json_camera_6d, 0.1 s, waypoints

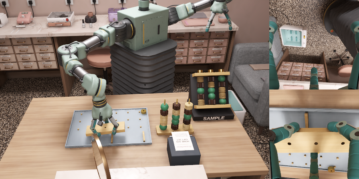R -131 187 1175, 11 83 54, -88 -17 44, 70, tips 0 -41 146, 35 18 146, -42 25 147. L 484 -375 1515, 2 84 55, -78 35 -52, 142, tips 0 82 147, 71 -41 147, -71 -41 147. Base. Camera 859, -2 -84 -54
{"right": {"position": [-0.131, 0.187, 1.175], "rotation": [-0.459, 0.526, -0.716, -0.881, -0.171, 0.440], "gripper": 0.070, "thumb": [0.000, -0.041, 0.146], "index": [0.035, 0.018, 0.146], "middle": [-0.042, 0.025, 0.147]}, "left": {"position": [0.484, -0.375, 1.515], "rotation": [0.624, 0.417, -0.661, -0.781, 0.353, -0.515], "gripper": 0.142, "thumb": [0.000, 0.082, 0.147], "index": [0.071, -0.041, 0.147], "middle": [-0.071, -0.041, 0.147]}, "base": [0.000, 0.000, 0.000]}

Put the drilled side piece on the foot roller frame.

{"right": {"position": [-0.093, 0.117, 1.139], "rotation": [-0.461, 0.525, -0.715, -0.881, -0.176, 0.439], "gripper": 0.055, "thumb": [0.000, -0.037, 0.146], "index": [0.029, 0.019, 0.145], "middle": [-0.033, 0.018, 0.145]}, "left": {"position": [0.484, -0.376, 1.516], "rotation": [0.624, 0.416, -0.661, -0.781, 0.352, -0.516], "gripper": 0.142, "thumb": [0.000, 0.082, 0.147], "index": [0.071, -0.041, 0.147], "middle": [-0.071, -0.041, 0.147]}, "base": [0.000, 0.000, 0.001]}
